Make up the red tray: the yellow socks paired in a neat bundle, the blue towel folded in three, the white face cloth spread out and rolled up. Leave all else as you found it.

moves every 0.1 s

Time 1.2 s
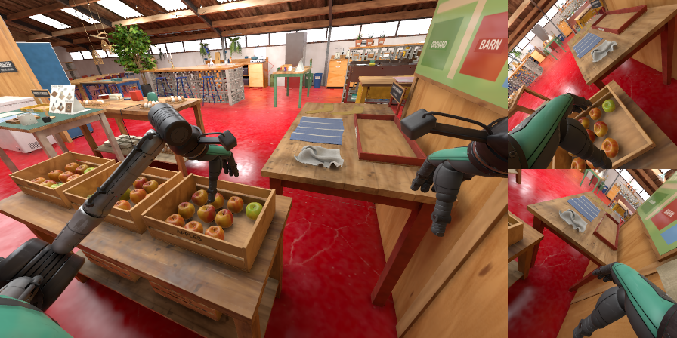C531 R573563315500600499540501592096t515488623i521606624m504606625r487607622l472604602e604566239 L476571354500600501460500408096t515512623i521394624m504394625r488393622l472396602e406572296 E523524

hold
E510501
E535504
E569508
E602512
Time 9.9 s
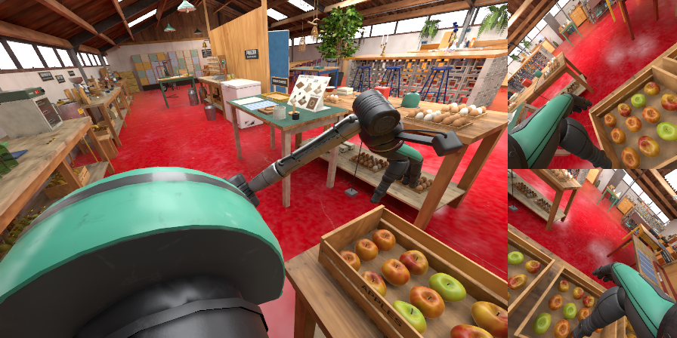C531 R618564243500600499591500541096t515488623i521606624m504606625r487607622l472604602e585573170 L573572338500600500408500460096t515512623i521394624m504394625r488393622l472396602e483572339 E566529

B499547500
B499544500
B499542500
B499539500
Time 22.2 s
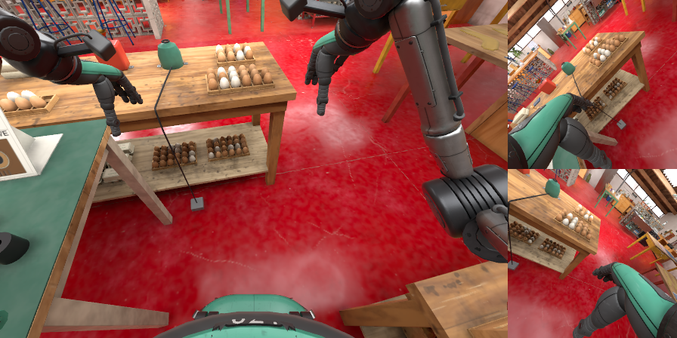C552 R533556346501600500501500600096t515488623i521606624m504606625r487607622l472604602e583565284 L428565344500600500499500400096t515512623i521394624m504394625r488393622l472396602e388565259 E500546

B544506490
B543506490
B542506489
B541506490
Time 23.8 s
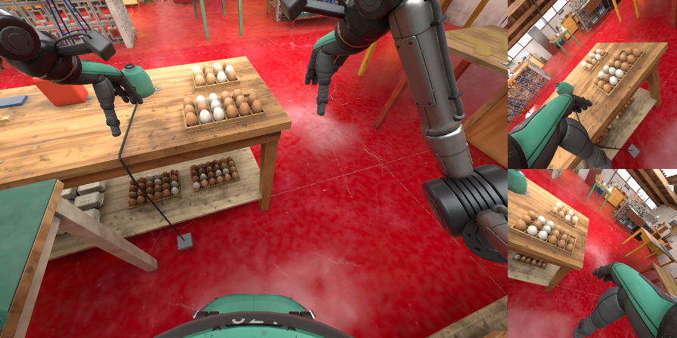C552 R533556346500600499501500600096t515488623i521606624m504606625r487607622l472604602e583565285 L428565344500600500499500400096t515512623i521394624m504394625r488393622l472396602e387565261 E500546

B519503495
B517503496
B514503497
B512502497
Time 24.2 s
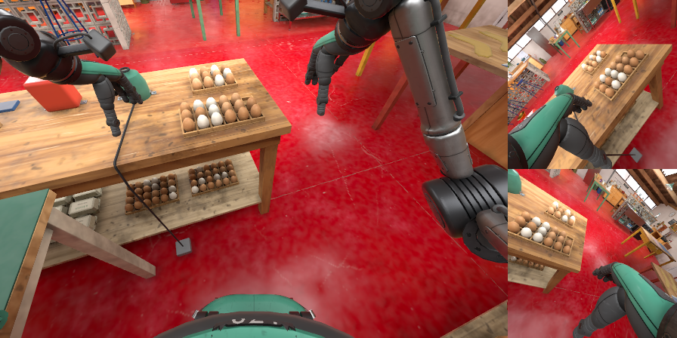C552 R533556346500600499501501600096t515488623i521606624m504606625r487607622l472604602e583565285 L428565344500600500499500400096t515512623i521394624m504394625r488393622l472396602e388565261 E500546

B510501497
B508501498
B505501499
hold
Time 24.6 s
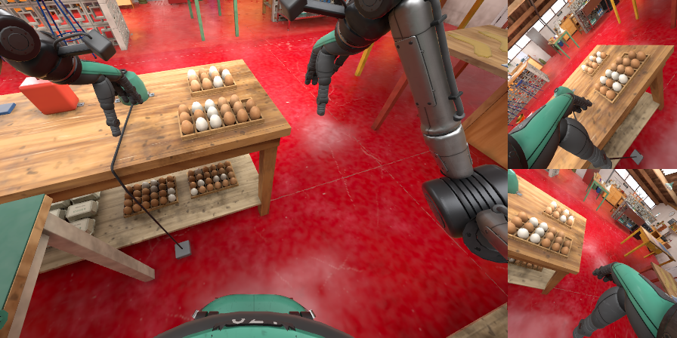C552 R533556346500600499501501600096t515488623i521606624m504606625r487607622l472604602e583565285 L428565344500600500499500400096t515512623i521394624m504394625r488393622l472396602e387565261 E500546

B501500499
B503499497
B507498493
B511497489
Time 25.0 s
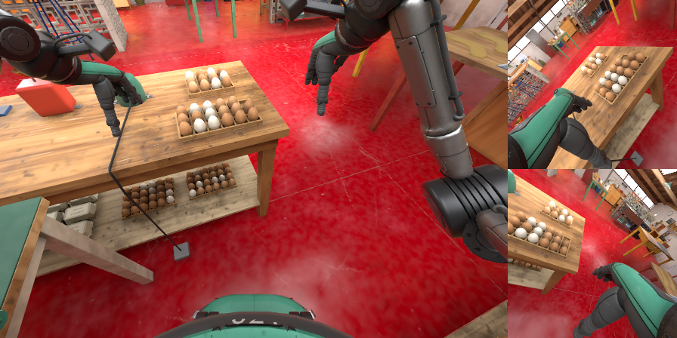C551 R533556346501600500501500600096t515488623i521606624m504606625r487607622l472604602e583565287 L428565344500600501499501400096t515512623i521394624m504394625r488393622l472396602e387565262 E500546

B515496486
B518496483
B521495479
B524494476
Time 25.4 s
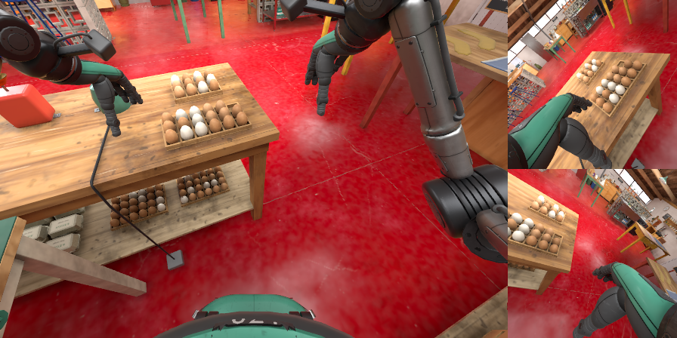C551 R533556346501600500501500600096t515488623i521606624m504606625r487607622l472604602e582565286 L428565344500600500499500400096t515512623i521394624m504394625r488393622l472396602e387565260 E500546

B528493473
B531492470
B533491467
B535490465
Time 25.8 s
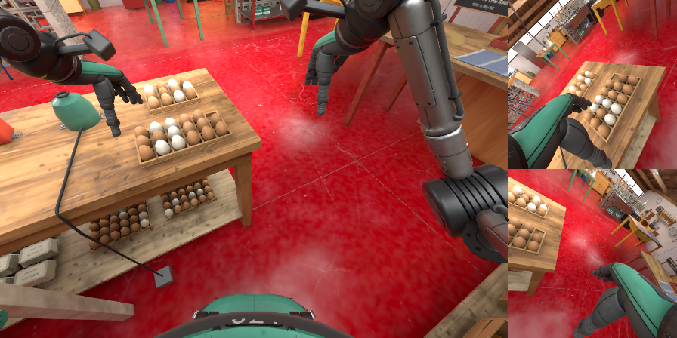C552 R533556346501600500501500600096t515488623i521606624m504606625r487607622l472604602e582565285 L428565344500600500499500400096t515512623i521394624m504394625r488393622l472396602e387565259 E500546

B537490463
B539489461
B541489459
B542489458
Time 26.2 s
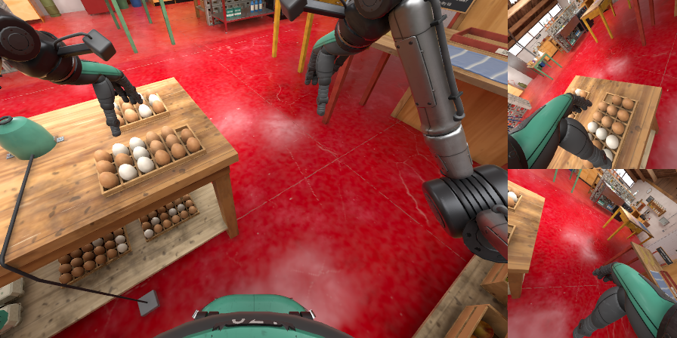C551 R533556346500600500501500600096t515488623i521606624m504606625r487607622l472604602e582565285 L428565344500600500499500400096t515512623i521394624m504394625r488393622l472396602e386565258 E500546

B543489457
B544488456
B544487456
B544487456
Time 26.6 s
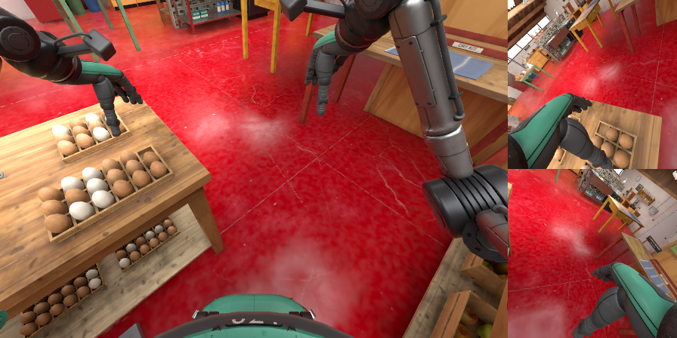C552 R533556346501600500501500600096t515488623i521606624m504606625r487607622l472604602e581565285 L428565344500600500499500400096t515512623i521394624m504394625r488393622l472396602e386565258 E500546

B543488457
B543489457
B542489458
B541489459
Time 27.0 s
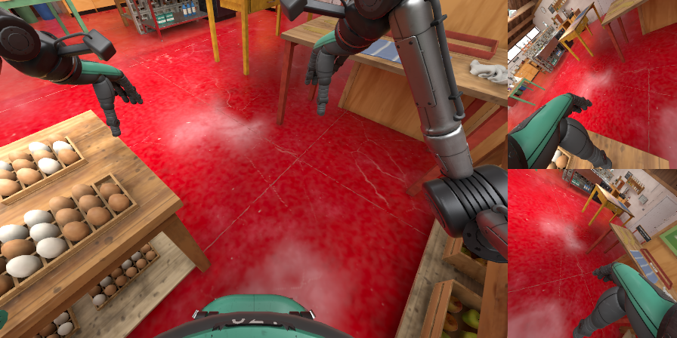C551 R533556346501600500501500600096t515488623i521606624m504606625r487607622l472604602e582565285 L428565344500600500499500400096t515512623i521394624m504394625r488393622l472396602e387565258 E500546

B539489461
B537490463
B535490465
B533491467
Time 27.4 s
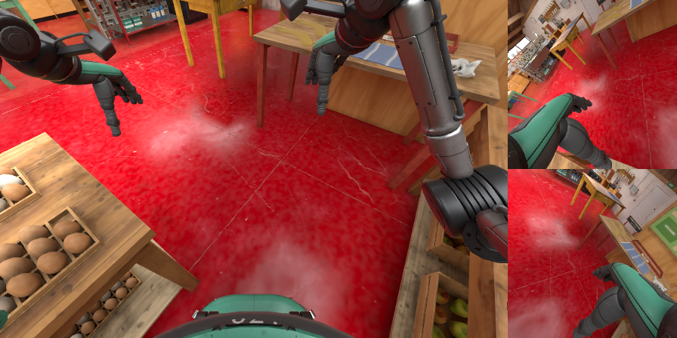C552 R533556346500600499501501600096t515488623i521606624m504606625r487607622l472604602e582565285 L428565344500600500499500400096t515512623i521394624m504394625r488393622l472396602e386565259 E500546

B531492470
B528493473
B525494476
B521495479
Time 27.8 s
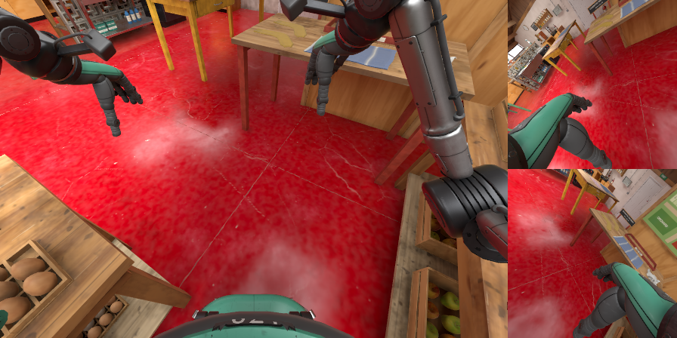C552 R533556346500600499501501600096t515488623i521606624m504606625r487607622l472604602e582565285 L428565344500600500499500400096t515512623i521394624m504394625r488393622l472396602e387565260 E500546

B518496482
B514496485
B511497489
B507498493
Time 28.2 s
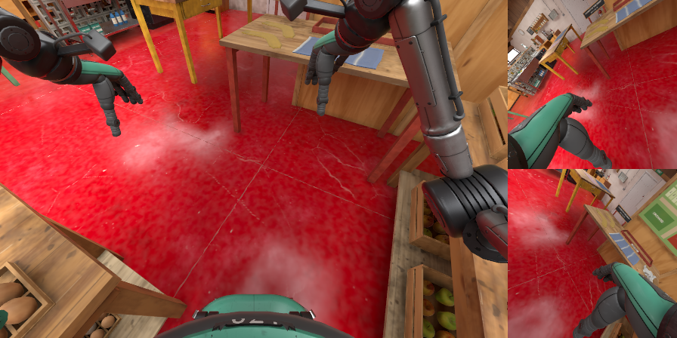C552 R533556346500600499501501600096t515488623i521606624m504606625r487607622l472604602e582565285 L428565344500600500499500400096t515512623i521394624m504394625r488393622l472396602e387565261 E500546

hold
B502500499
B503500499
B507500497
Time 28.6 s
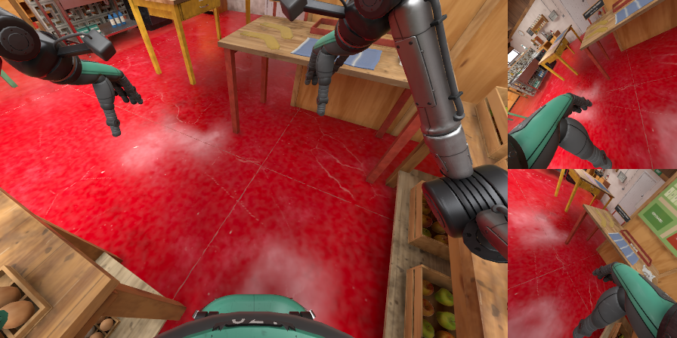C551 R533556346501600500501500600096t515488623i521606624m504606625r487607622l472604602e583565286 L428565344500600501499501400096t515512623i521394624m504394625r488393622l472396602e388565262 E500546

B510499496
B514499495
B517498494
B521498493
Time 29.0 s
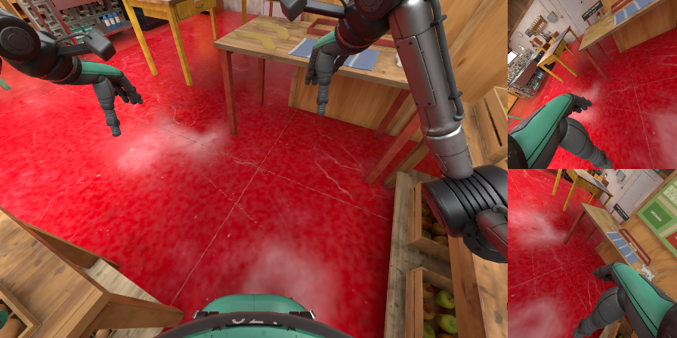C551 R533556346500600500501500600096t515488623i521606624m504606625r487607622l472604602e583565285 L428565344500600500499500400096t515512623i521394624m504394625r488393622l472396602e387565261 E500546

B523498492
B526498490
B528497489
B531497488
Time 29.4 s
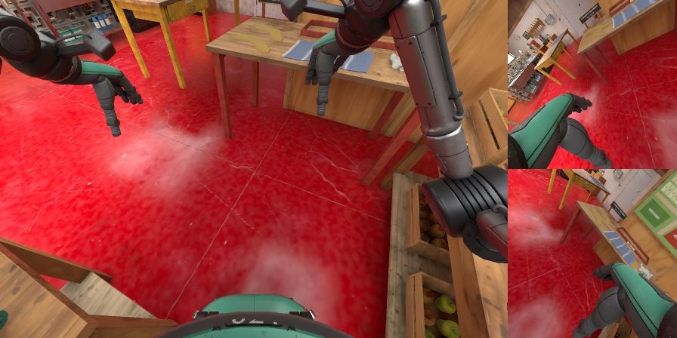C551 R533556346501600500501500600096t515488623i521606624m504606625r487607622l472604602e583565285 L428565344500600500499500400096t515512623i521394624m504394625r488393622l472396602e387565260 E500546

B533497488
B535497487
B537497486
B539497485
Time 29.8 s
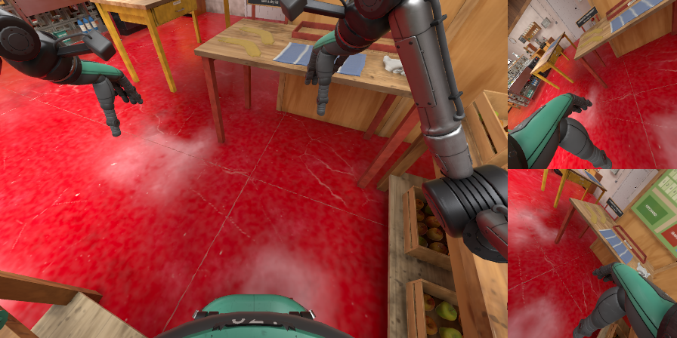C551 R533556346500600500501500600096t515488623i521606624m504606625r487607622l472604602e582565285 L428565344500600500499500400096t515512623i521394624m504394625r488393622l472396602e387565260 E500546

B541496485
B542496485
B543496484
B544496484
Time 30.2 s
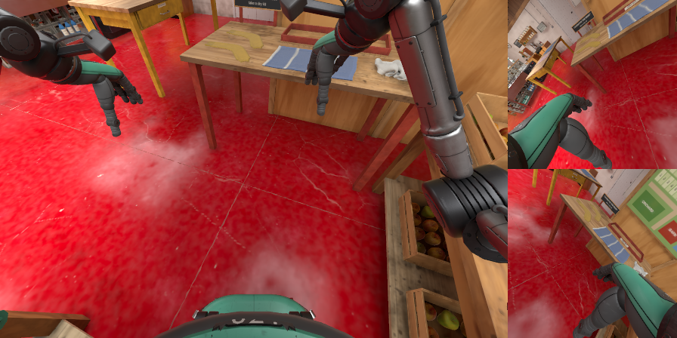C551 R533556346500600500501500600096t515488623i521606624m504606625r487607622l472604602e582565284 L428565344500600500499500400096t515512623i521394624m504394625r488393622l472396602e387565259 E500546

B545495484
B545496484
B545496483
B544496483
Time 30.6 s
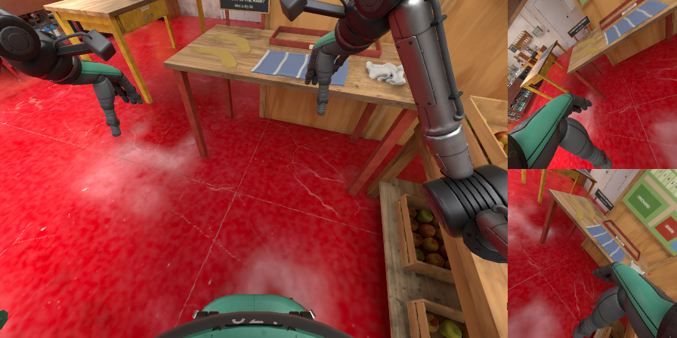C552 R533556346500600500501500600096t515488623i521606624m504606625r487607622l472604602e582565284 L428565344500600500499500400096t515512623i521394624m504394625r488393622l472396602e387565259 E500546

B544495484
B543496484
B543496484
B541496484
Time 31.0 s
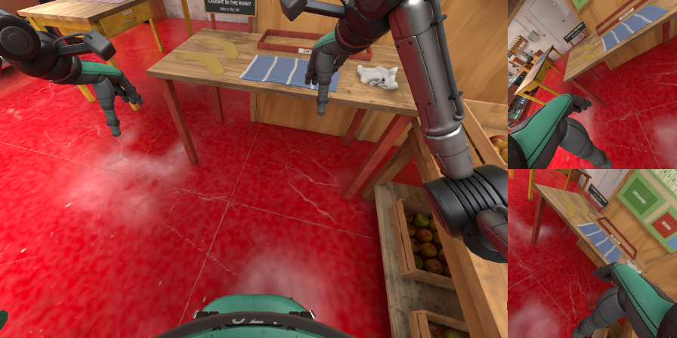C551 R533556346500600500501500600096t515488623i521606624m504606625r487607622l472604602e582565284 L428565344500600500499500400096t515512623i521394624m504394625r488393622l472396602e387565259 E500546

B540496485
B538497486
B537497487
B534497488
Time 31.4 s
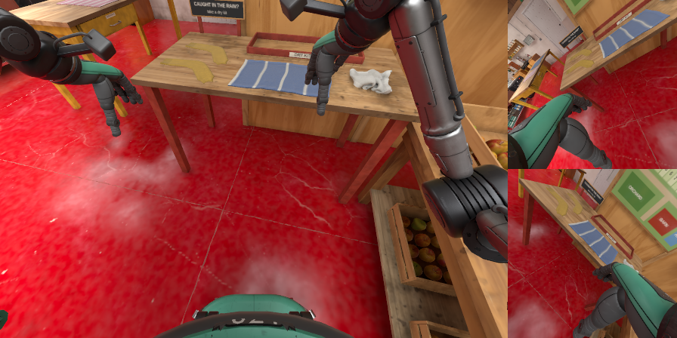C552 R533556346500600500501500600096t515488623i521606624m504606625r487607622l472604602e582565284 L428565344500600500499500400096t515512623i521394624m504394625r488393622l472396602e387565260 E500546

B532497488
B530497489
B528497490
B524498491
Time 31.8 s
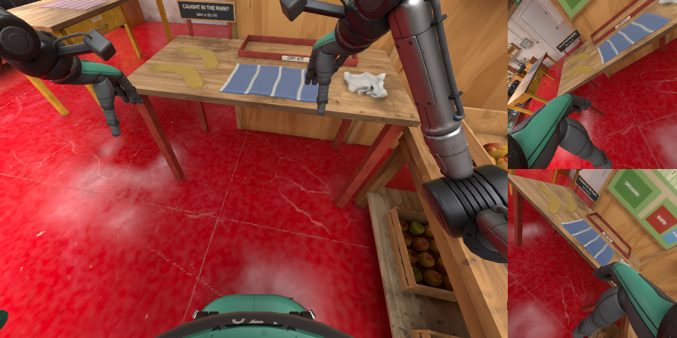C552 R533556346500600499501501600096t515488623i521606624m504606625r487607622l472604602e582565285 L428565344500600500499500400096t515512623i521394624m504394625r488393622l472396602e387565260 E500546

B521498492
B518499493
B516499494
B512499495
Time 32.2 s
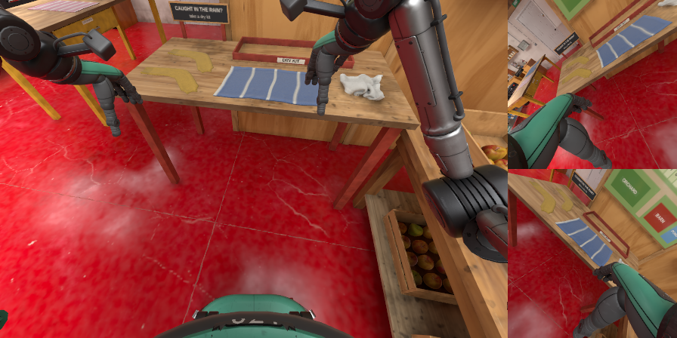C552 R533556346500600500501500600096t515488623i521606624m504606625r487607622l472604602e583565285 L428565344500600500499500400096t515512623i521394624m504394625r488393622l472396602e387565261 E500546

B509499497
B506499498
hold
B501501500
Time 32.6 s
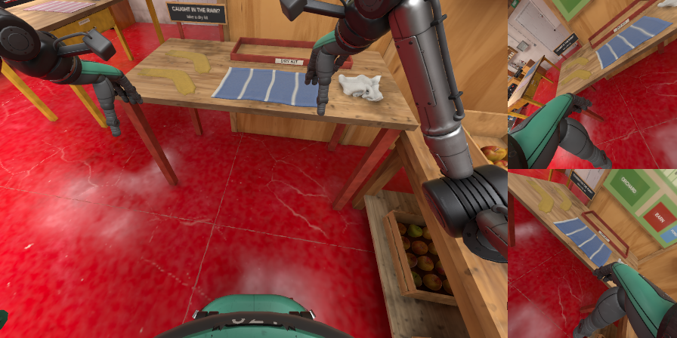C552 R533556346500600499501501600096t515488623i521606624m504606625r487607622l472604602e583565286 L428565344500600500499500400096t515512623i521394624m504394625r488393622l472396602e387565262 E500546

B503503500
B506505499
B509507498
B511510498
